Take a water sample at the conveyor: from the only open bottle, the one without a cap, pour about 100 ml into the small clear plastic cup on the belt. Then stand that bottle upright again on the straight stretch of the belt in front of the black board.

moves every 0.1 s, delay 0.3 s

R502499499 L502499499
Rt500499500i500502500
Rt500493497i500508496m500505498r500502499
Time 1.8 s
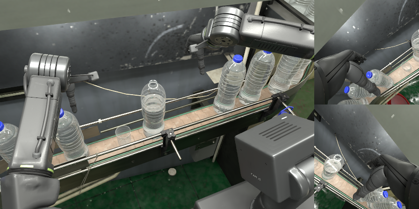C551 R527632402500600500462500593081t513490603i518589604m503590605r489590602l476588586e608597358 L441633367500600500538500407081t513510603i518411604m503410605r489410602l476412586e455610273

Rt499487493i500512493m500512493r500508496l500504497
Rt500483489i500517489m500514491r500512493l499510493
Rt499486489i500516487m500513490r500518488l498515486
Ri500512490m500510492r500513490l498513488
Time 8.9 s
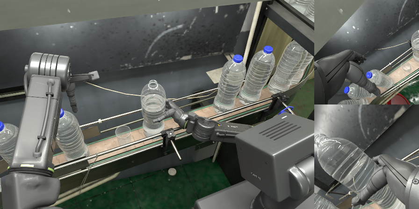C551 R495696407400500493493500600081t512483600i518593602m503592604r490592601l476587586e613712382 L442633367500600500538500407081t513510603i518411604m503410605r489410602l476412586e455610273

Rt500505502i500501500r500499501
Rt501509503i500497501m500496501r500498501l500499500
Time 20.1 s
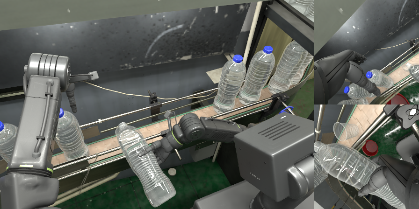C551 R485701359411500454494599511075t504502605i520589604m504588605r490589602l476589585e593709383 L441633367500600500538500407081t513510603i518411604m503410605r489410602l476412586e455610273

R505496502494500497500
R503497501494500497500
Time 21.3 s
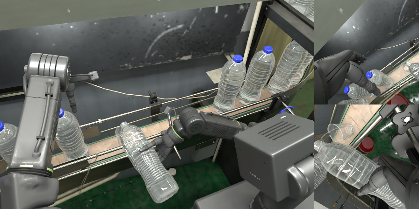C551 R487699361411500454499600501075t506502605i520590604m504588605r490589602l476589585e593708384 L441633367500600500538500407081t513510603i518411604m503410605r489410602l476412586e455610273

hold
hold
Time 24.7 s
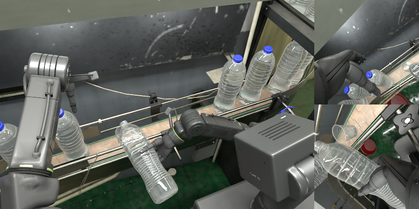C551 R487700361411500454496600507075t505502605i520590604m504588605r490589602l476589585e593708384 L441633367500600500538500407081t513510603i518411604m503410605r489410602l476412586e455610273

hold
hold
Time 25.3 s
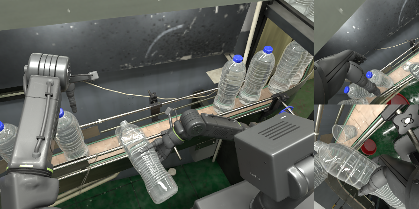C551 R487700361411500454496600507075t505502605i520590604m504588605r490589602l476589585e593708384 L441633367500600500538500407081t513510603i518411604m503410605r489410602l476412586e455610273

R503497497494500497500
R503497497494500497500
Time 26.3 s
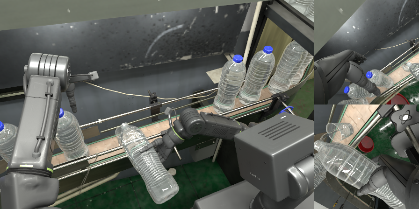C551 R487699360411500454500600500075t506501605i520590604m504588605r490589602l476589585e593708383 L441633367500600500538500407081t513510603i518411604m503410605r489410602l476412586e455610273

hold
hold
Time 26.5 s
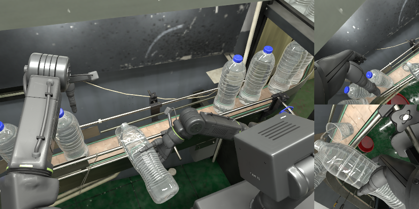C551 R487699360411500454500600500075t506501605i520590604m504588605r490589602l476589585e593708384 L441633367500600500538500407081t513510603i518411604m503410605r489410602l476412586e455610273

hold
hold
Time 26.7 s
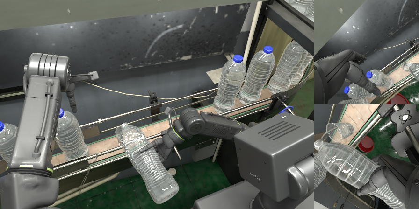C551 R487699360411500454500600500075t506501605i520590604m504588605r490589602l476589585e593708384 L441633367500600500538500407081t513510603i518411604m503410605r489410602l476412586e455610273

hold
hold
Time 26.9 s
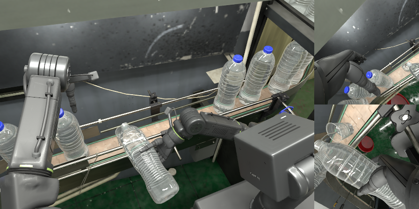C551 R487699360411500454500600500075t506501605i520590604m504588605r490589602l476589585e593708384 L441633367500600500538500407081t513510603i518411604m503410605r489410602l476412586e455610273

R502498499501500501500
R502498499503500502500
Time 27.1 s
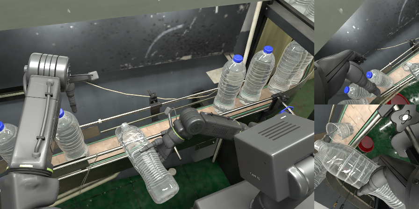C551 R487699360411500454500600500075t506501605i520590604m504588605r490589602l476589585e593708384 L441633367500600500538500407081t513510603i518411604m503410605r489410602l476412586e455610273

R502499499505500503500
R501498500506500503500
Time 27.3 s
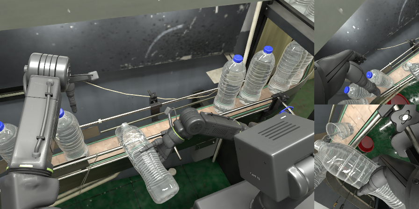C551 R487699360411500454500600500075t506501605i520590604m504588605r490589602l476589585e593708383 L441633367500600500538500407081t513510603i518411604m503410605r489410602l476412586e455610273

R501498500507500503500
R501496500507500503500
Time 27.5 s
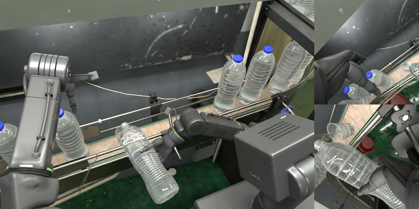C551 R487699360411500454498600503075t507501605i520590604m504588605r490589602l476589585e593708383 L441633367500600500538500407081t513510603i518411604m503410605r489410602l476412586e455610273

hold
hold
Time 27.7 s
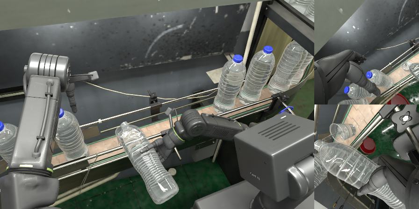C551 R487699360411500454496600507075t506501605i520590604m504588605r490589602l476589585e594708383 L441633367500600500538500407081t513510603i518411604m503410605r489410602l476412586e455610273

hold
hold
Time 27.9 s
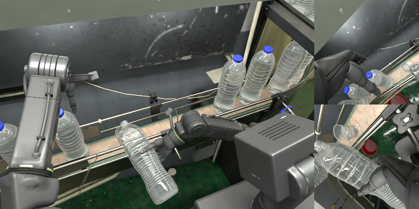C551 R487699360411500454494599512075t505502605i520590604m504588605r490589602l476589585e594708384 L441633367500600500538500407081t513510603i518411604m503410605r489410602l476412586e455610273

hold
hold
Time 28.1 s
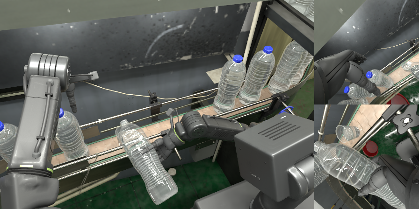C551 R487699360411500454493599513074t504502605i520589604m504588605r490589602l476589585e594708384 L441633367500600500538500407081t513510603i518411604m503410605r489410602l476412586e455610273

R501493501502500501500e500495504
R500487502506501503500e499492506
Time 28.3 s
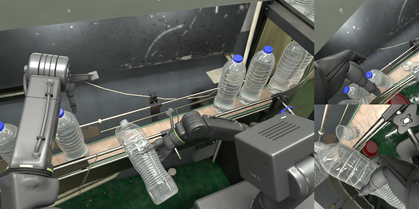C551 R487699360411500454493599513074t504502605i520589604m504588605r490589602l476589585e594708384 L441633367500600500538500407081t513510603i518411604m503410605r489410602l476412586e455610273

R500481504510501505500
R499479504513501506500
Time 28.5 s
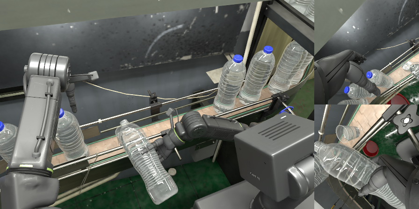C551 R487699360411500454493599513074t504502605i520589604m504588605r490589602l476589585e594708384 L441633367500600500538500407081t513510603i518411604m503410605r489410602l476412586e455610273

R499476505515501507500
R498475505516502507500t509537498
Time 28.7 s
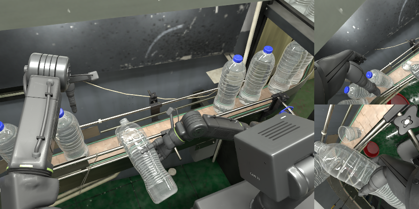C551 R486697361411500455490598518074t504502605i520589604m504588605r490589602l476589585e594706385 L441633367500600500538500407081t513510603i518411604m503410605r489410602l476412586e455610273

R498473506516502508500
R498473507516502508500
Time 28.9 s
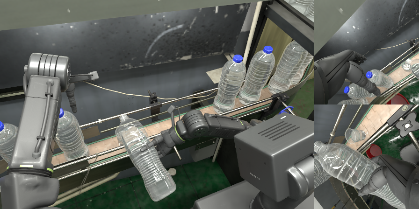C551 R486693362411500455486595527074t503502605i520589604m504588605r490589601l476589584e594705386 L441633367500600500538500407081t513510603i518411604m503410605r489410602l476412586e455610273

R499472509517502508500
R499471511517503507500
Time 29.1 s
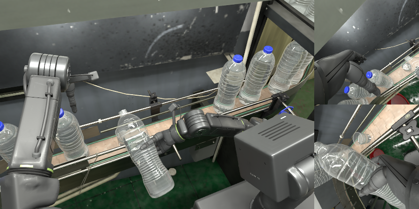C551 R485689363410501456482591538074t502502604i520589604m504588605r490590601l476589584e593703387 L441633367500600500538500407081t513510603i518411604m503410605r489410602l476412586e455610273

R499470515517505507500
R499469519516506506500e499482509
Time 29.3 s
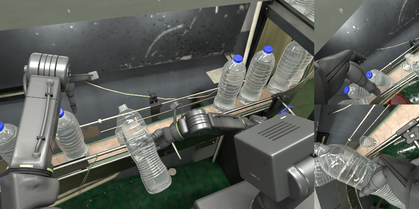C551 R485685365410500457478585547074t501502604i520589604m504588605r490590601l476589584e592701388 L441633367500600500538500407081t513510603i518411604m503410605r489410602l476412586e455610273

R500468521517506506500e499483508
R500468522517506506500e500482508
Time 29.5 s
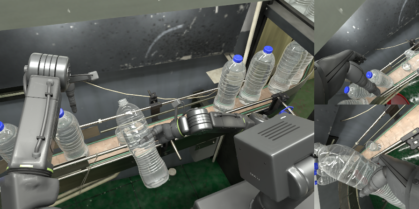C551 R484680367409501459475578557074t500502604i520589604m504588605r490590601l476589584e592699389 L441633367500600500538500407081t513510603i518411604m503410605r489410602l476412586e455610273

R500468522517506506500e500484507
R501468522517507506500e501484507
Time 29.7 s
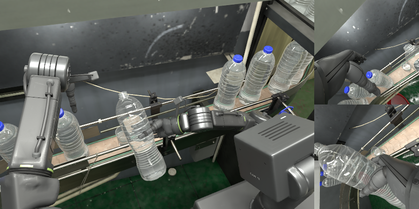C551 R484675371407501462474570566074t500501604i519589604m504588605r490590601l476589584e592695391 L441633367500600500538500407081t513510603i518411604m503410605r489410602l476412586e455610273

R502471523517507506500e501488505
R505475524517507505500e506491505
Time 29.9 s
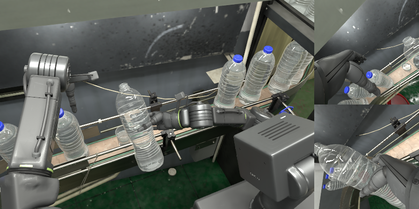C551 R483670375406501466473561575074t500501604i519589604m504588605r489590601l476589584e592693392 L441633367500600500538500407081t513510603i518411604m503410605r489410602l476412586e455610273

R510483526517508505500e512496504
R515491528517509505500e518500503
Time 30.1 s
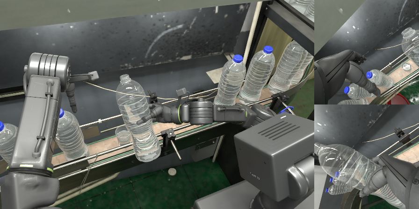C551 R483665379405501469474551582074t501501604i519589604m503587605r489589602l476589584e592690393 L441633367500600500538500407081t513510603i518411604m503410605r489410602l476412586e455610273

R519498528516509504500e522507501
R520501527515508503500e523508500
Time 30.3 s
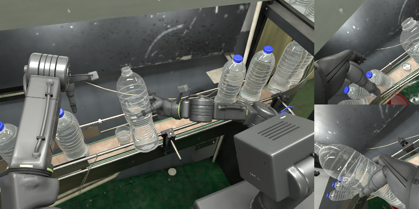C551 R483661384404501473476541588074t501501604i519588604m503587605r489589602l476589584e593689393 L441633367500600500538500407081t513510603i518411604m503410605r489410602l476412586e455610273

R518502524513507503500e521509499
R516502520511507503500e518509498
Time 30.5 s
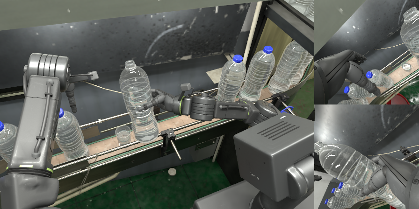C551 R486660389402500479480531593074t502501604i518588604m503587604r489589602l476589585e597690394 L441633367500600500538500407081t513510603i518411604m503410605r489410602l476412586e455610273

R513501516510506502500e514508498
R512501514509505502500e513507498
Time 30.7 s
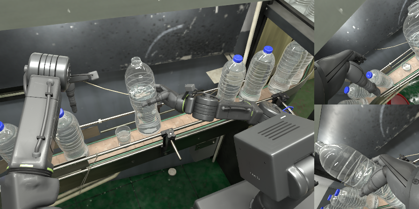C551 R489660395401500484484522596074t502501604i518588604m503587604r489589602l476589585e601692393 L441633367500600500538500407081t513510603i518411604m503410605r489410602l476412586e455610273

R510500512507504502500e510507498
R509500510506504501500e510505499
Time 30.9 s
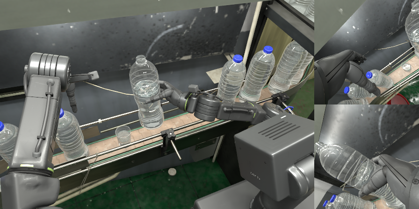C551 R492661399401499488488515598075t503500605i518588604m503587604r489588602l476589585e603693393 L441633367500600500538500407081t513510603i518411604m503410605r489410602l476412586e455610273

R507499506e506503499
R504498502502501500500e503501500
